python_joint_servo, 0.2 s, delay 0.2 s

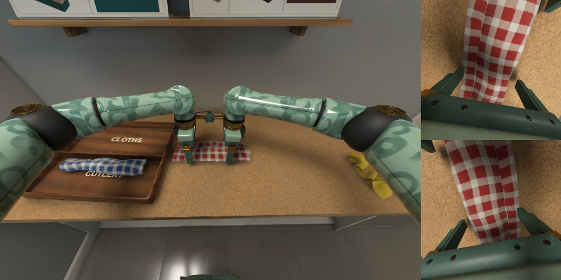R joints 98 20 -93 83 119 -99 3, 554 -66 846, -2 6 -100, 100 -1 -2, 107. L joints 99 21 -93 83 120 -100 3, 554 74 848, -2 -5 -100, -100 0 2, 108. Torso joints 232. Base. Head 0 46. Camera 195 0 1266, 70 0 -72, 0 -100 0
right.servo_j([1.709, 0.349, -1.621, 1.442, 2.076, -1.726, 0.059])
right.gripper.move(0.107)
left.servo_j([1.719, 0.360, -1.632, 1.448, 2.090, -1.740, 0.053])
left.gripper.move(0.108)
torso.move(0.232)
base.move(0.000, 0.000, 0.000)
head.move(0.001, 0.799)

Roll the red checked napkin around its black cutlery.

right.servo_j([1.737, 0.389, -1.612, 1.539, 2.084, -1.717, 0.112])
right.gripper.move(0.095)
left.servo_j([1.749, 0.394, -1.625, 1.533, 2.100, -1.738, 0.102])
left.gripper.move(0.096)
